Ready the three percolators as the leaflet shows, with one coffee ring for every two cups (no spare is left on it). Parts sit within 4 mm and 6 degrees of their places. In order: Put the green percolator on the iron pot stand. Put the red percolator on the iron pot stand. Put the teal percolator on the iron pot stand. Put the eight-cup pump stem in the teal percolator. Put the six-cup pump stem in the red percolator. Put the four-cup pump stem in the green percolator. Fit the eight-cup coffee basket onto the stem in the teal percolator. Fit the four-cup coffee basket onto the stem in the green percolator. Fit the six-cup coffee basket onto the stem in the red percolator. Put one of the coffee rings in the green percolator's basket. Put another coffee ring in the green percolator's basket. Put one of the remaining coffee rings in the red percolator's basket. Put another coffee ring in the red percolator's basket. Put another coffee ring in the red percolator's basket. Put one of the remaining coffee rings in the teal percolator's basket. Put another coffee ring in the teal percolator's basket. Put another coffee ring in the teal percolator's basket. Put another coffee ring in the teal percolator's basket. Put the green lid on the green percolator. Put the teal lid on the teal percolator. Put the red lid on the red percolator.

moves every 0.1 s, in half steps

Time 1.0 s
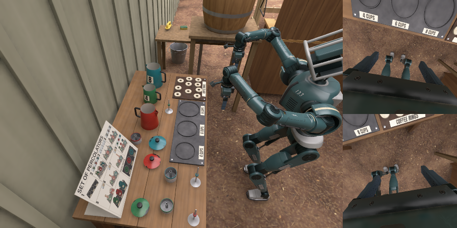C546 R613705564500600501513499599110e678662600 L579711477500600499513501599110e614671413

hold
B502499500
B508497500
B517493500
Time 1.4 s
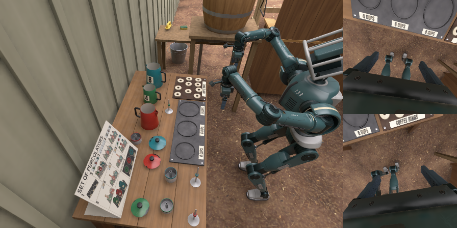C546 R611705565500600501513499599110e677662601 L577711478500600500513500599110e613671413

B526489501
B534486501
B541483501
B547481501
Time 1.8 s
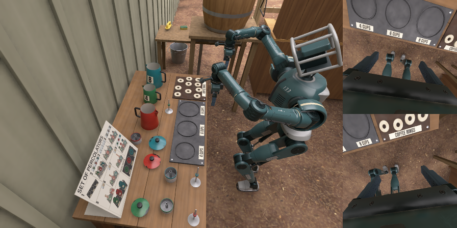C546 R596705573500600501512499599110e664662608 L563711486500600500513500599110e600671420

B553478502
B558476502
B560475501
B563474501
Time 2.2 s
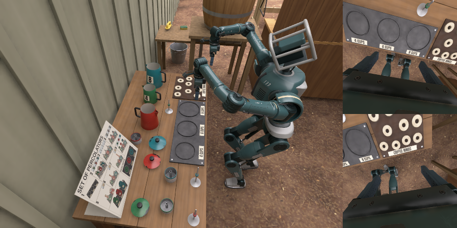C546 R575705585500600501512499599110e640662621 L542711498500600499512501599110e577671433

B564474502
B564474502
B563474501
B561475501
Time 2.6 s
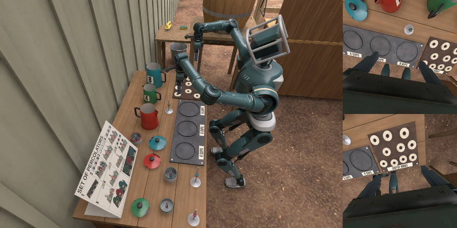C546 R545705601500600501511499599110e613662636 L512712514500600499512501599110e551671448

B558476502
B554478502
B547481501
B541483501
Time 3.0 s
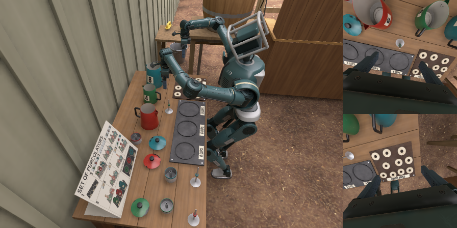C546 R525705611500600500511500599110e590662648 L493712524500600499512501599110e529671460

B534486501
B527489501
B519492500
B511495500
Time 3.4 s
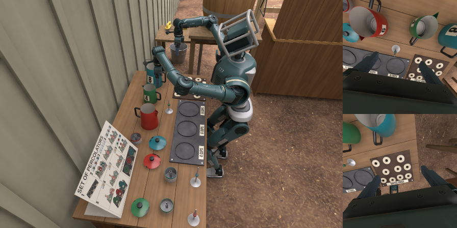C546 R513705618500600500511499599110e578662655 L481712530500600499511501599110e518671466

hold
hold
hold
hold
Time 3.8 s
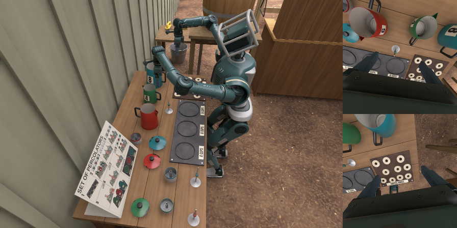C546 R513705618500600501511499599110e577662655 L481711530500600499511501599110e517671466

hold
L491514507498494499460
L481530514497488501460
L470550524496482500460
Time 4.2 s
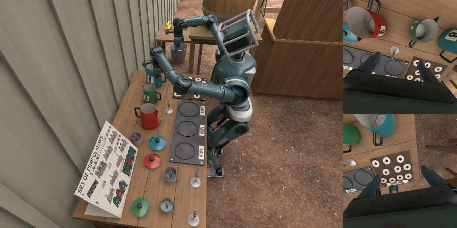C546 R513705618500600501511499599110e577662655 L478716532500600498505502600095e516672469

L461564531496476500460
L456574533494474500460
L453574535494472500460
L453572535496472500463
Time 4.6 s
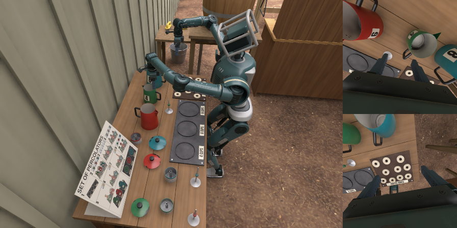C546 R513705618500600501511499599110e577662655 L469731540502600494486507599059e515679483

L458568532496474500500
L468554525496480500500
L477536519497488501500
L487518510499494502500
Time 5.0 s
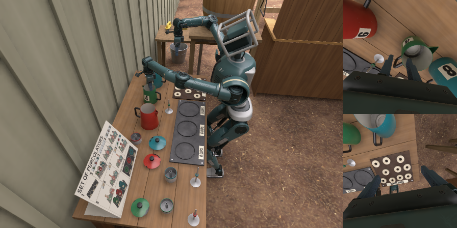C546 R513705618500600501511499599110e577662655 L463741545503600491473509596036e517687499

L495504502
hold
hold
L499518502
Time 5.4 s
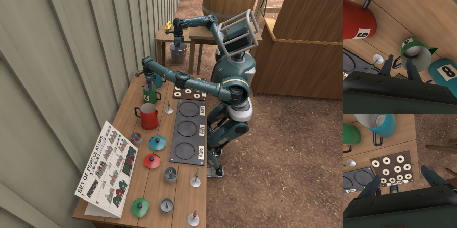C546 R513705618500600501511499599110e577662655 L462741545503600491473509596036e517687500

L498536504
L501552503
L502554501500500500464
L500548500
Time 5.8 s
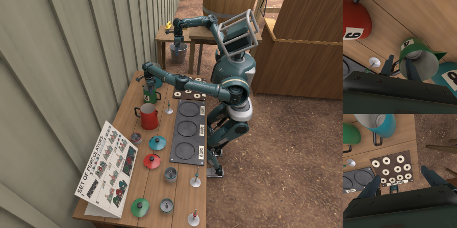C546 R513705618500600501511499599110e577662655 L462752545503600491473509596029e517692501

L498534499
L500516500
hold
hold
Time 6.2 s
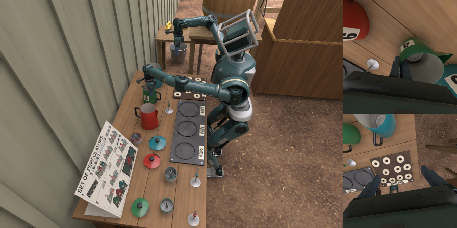C546 R513705618500600501511499599110e577662655 L462756545503600491473509596004e518695501

hold
hold
L499496502
L499478502
L500454500
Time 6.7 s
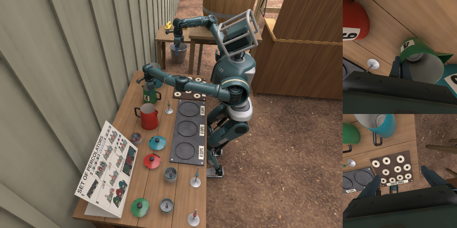C546 R513705618500600501511499599110e577662655 L462755545503600491473510596004e518694501

L506430492
L512414481500496500500
L520412467500484500500
L531418457502472501500
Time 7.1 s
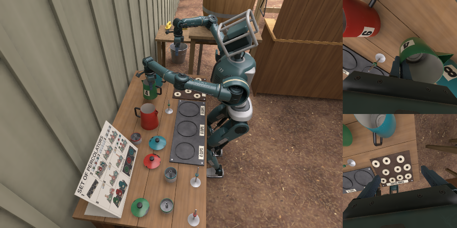C546 R513705618500600500511500599110e577662655 L465738541503600491468510594004e515685492

L538420446502468501500
L541416443501468498500
L541416443501470498500
L542418442501468498500
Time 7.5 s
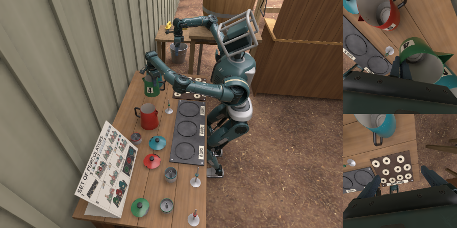C546 R513705618500600500511500599110e577662655 L472723531505600492449510586004e515675474

L541420439501468498500e519454428
L544424436500468500500e527444429
L549434429500466500500e538440420
L553448425502464501500e544448415
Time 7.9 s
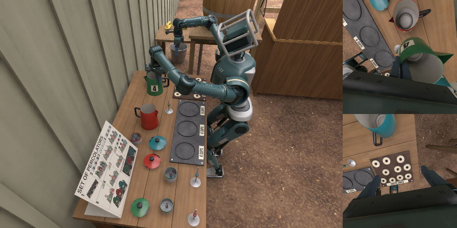C546 R513705618500600500511500599110e577662655 L483705515506600493428510569004e521664458

L551466426503464499500e544468416
L548484431501464498500
L543500438501464498500
L541510439500464500500
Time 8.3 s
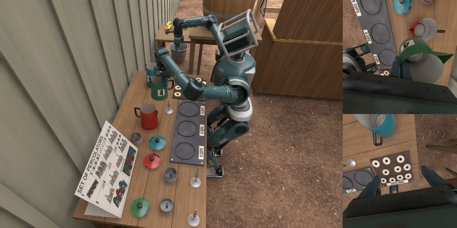C546 R513705618500600500511500599110e577662655 L493701500508600495413509548004e529660441

L541520437500462500500
L544530436500462500500
L545540434502462501500
L546544432502464501500
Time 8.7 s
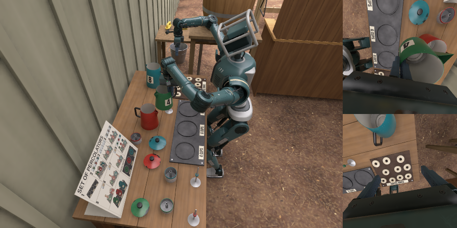C546 R513705618500600500511500599110e577662655 L502707486509600498403509521004e538665425

L546548431501464498500
L546548431500464500500
L547550433500464500500
L547548433500464500500
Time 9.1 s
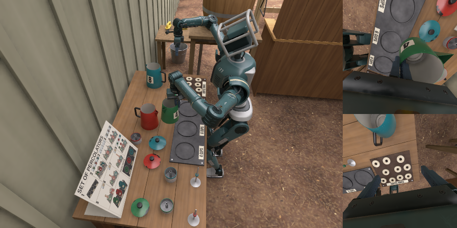C546 R513705618500600500511500599110e577662655 L513719471509600501401509494004e552675411

L546548431500464500500
L546550431500464500500
L546550431500462500500
L546548431500462500500
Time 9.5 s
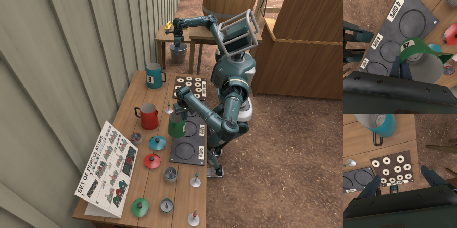C546 R513705618500600500511500599110e577662655 L523730456508600504406509466004e570687401

L546546432500466500500
L544546436498468499500
L534536449498474499500
L524524464500482500500
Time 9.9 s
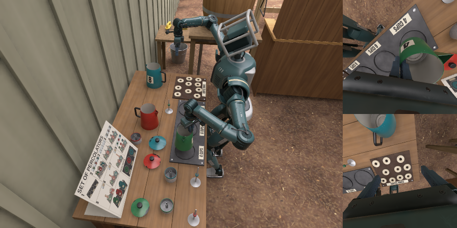C546 R513705618500600500511500599110e577662655 L532740443508600505417510445004e589697398

L511510483500490500500
L504500495
hold
hold
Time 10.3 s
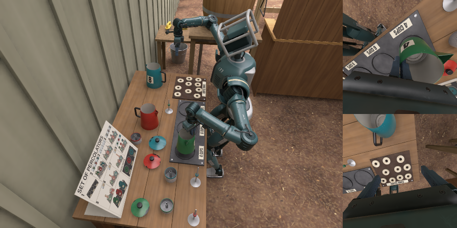C546 R513705618500600501511499599110e577662655 L534741440508599506420510441004e592699398

L498518499e502508501
L498536499
L498540499
L498536499
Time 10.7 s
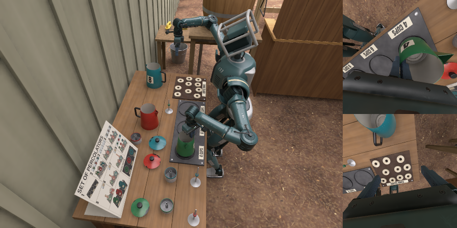C546 R513705618500600501511499599110e577662655 L533748440508599506420510441004e593700398

L499530502
L499524502
L500512500
hold
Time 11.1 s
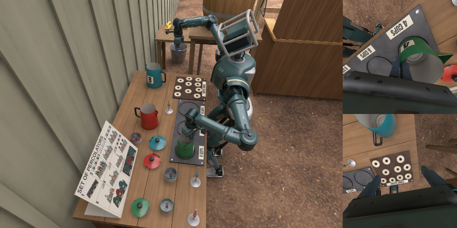C546 R513705618500600501511499599110e577662655 L533753440508600506420510441004e593700398

hold
L500502500500500500522
hold
L499500502
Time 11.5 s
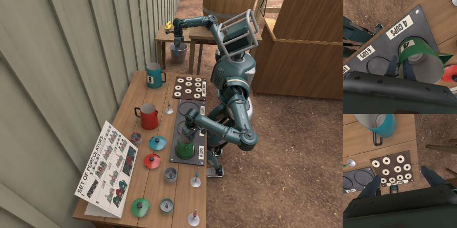C546 R513705618500600501511499599110e577662655 L533753440508600506420510441022e593700398

L499494502
L500476500
L497458501
L483444510
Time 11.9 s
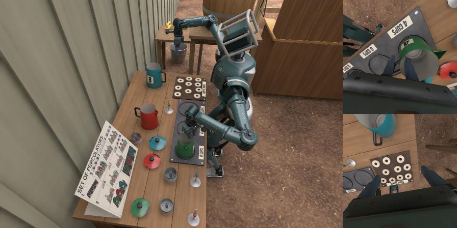C546 R513705618500600501511499599110e577662655 L532747441508600506420510441026e592699398

L463440521499500502500
L435454536497500503500
L416472545496500505510
L405484551496500505500
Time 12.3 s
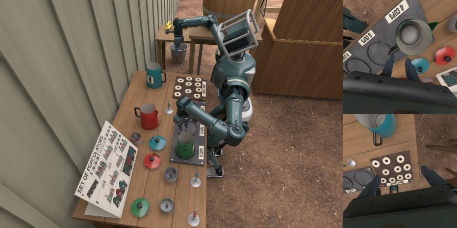C546 R513705618500600501511499599110e577662655 L518738449505600504419506441034e576691399

L405488551498500506500e397444535
L403490555498500506500
L405490551496500505500
L405496551496500505500
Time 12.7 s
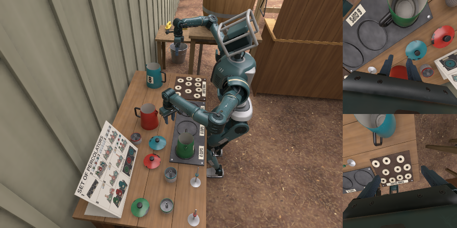C546 R513705618500600501511499599110e577662655 L497736460503600501419502441036e554681408

L405496551497500507500
L402496552496500509500
L402498552495500507500e426478573
L402502552495502507500
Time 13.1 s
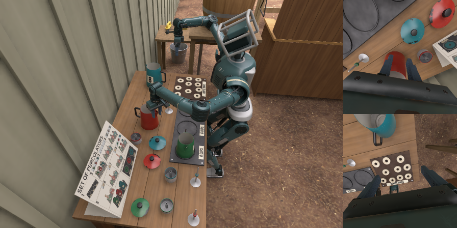C546 R513705618500600501511499599110e577662655 L479735471499600498419498441036e536676423

L404500549497500507500
L406500548497500507500
L412500545495500507500
L428502537
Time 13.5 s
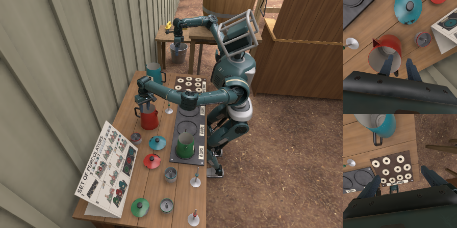C546 R513705618500600501511499599110e577662655 L457735483495600495419492441036e523676441

L448502526498500504500
L474500511
L491500501
L499500497499500502500
